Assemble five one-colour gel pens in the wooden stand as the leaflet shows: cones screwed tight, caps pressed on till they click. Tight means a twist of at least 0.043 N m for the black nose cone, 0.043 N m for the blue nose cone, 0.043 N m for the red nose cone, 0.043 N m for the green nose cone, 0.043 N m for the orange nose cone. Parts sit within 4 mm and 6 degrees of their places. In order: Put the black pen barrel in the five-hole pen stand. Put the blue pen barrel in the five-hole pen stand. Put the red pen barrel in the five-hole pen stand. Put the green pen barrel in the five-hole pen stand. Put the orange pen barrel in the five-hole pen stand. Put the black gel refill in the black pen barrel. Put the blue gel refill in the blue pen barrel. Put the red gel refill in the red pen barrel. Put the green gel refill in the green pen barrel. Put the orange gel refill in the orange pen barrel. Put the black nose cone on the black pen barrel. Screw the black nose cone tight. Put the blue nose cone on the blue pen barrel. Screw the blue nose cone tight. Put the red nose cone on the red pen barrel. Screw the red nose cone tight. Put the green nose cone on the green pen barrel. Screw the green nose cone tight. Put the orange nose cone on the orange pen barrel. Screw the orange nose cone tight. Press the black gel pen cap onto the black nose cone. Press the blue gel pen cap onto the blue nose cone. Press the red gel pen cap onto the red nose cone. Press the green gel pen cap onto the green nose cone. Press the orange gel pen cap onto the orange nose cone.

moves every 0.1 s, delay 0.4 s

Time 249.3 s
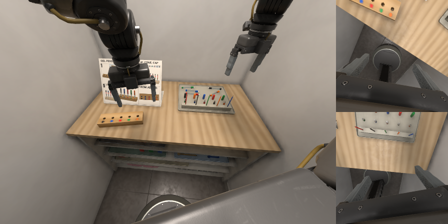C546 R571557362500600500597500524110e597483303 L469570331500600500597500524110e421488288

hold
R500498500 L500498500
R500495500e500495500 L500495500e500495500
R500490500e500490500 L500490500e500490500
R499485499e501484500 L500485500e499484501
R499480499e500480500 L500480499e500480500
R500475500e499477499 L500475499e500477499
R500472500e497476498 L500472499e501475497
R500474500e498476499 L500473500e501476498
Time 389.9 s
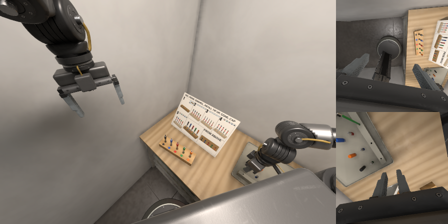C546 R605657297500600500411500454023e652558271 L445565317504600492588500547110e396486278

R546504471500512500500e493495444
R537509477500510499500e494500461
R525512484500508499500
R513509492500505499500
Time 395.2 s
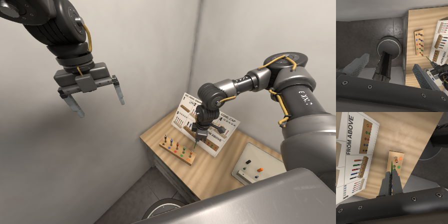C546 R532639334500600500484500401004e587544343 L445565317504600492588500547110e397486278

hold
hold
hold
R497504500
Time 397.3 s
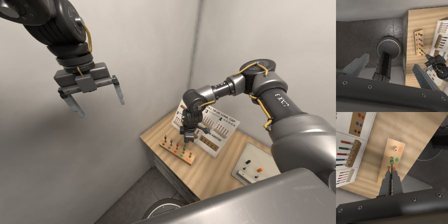C546 R524653336499600500493500400004e577556346 L445565317504600492588500547110e396487278

R500514499
R500506500
hold
hold
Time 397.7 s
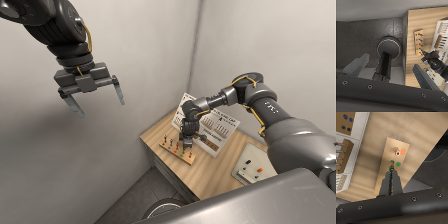C546 R524667336499600500493500400004e575567346 L445565317504600492588500547110e396487278

R500500500500500500516
hold
hold
hold
hold
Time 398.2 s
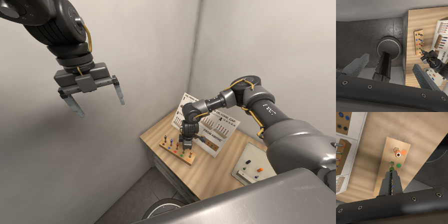C546 R524669336499600500493500400004e576568346 L445565317504600492588500547110e396487278

hold
hold
hold
R500487500
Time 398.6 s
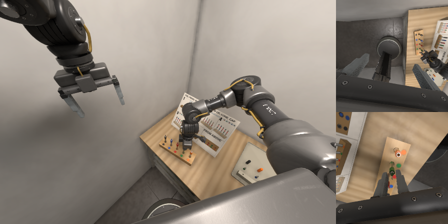C546 R524669336499600500493500400020e576568345 L445565317504600492588500547110e396487278

R502476499500501500500e501479502
R512473495500505500500e512477500
R526480489500511500500
R541488482500516500500
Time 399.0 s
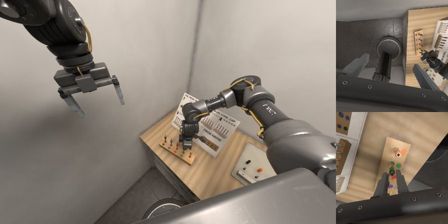C546 R524667336499600500493500400020e576567345 L445565317504600492588500547110e396487278

R550494479500518500500
R555498477500518499500
R555500476500518499504
R553500475500518500500
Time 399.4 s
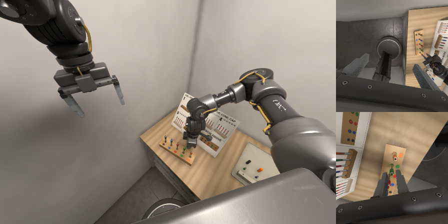C546 R533659332499600500480500402020e586560344 L445565317504600492588500547110e397487278

R552500474500518500500
R552501474500517500500e555498460
R553501474499517500500
R553501474499517500500
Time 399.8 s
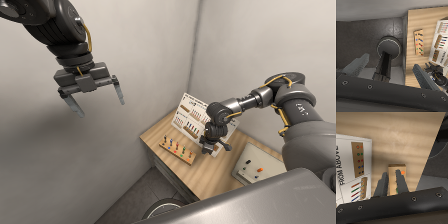C546 R552658323500600501458501409023e601561337 L445565317504600492588500547110e396487278

R552500473500518500500
R552500471500518499503
R551499470500518499500
R551499470500517499497
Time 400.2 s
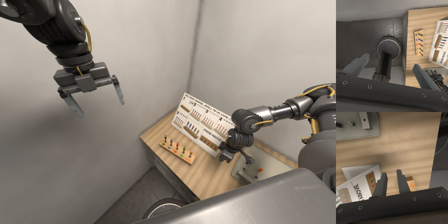C546 R576658312499600500435500424024e631560314 L445565317504600492588500547110e396486278

R551499470500518500500
R551499469500518500500
R551499469500518500500
R549499468500517500500
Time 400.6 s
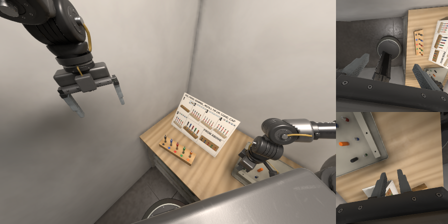C546 R597658300500600501418500443027e648559284 L445565317504600492588500547110e396486278

R549499468500517499500
R549498467500517499500e492492434
R547499467500517500500e489495441
R547501466500518500500e488495451
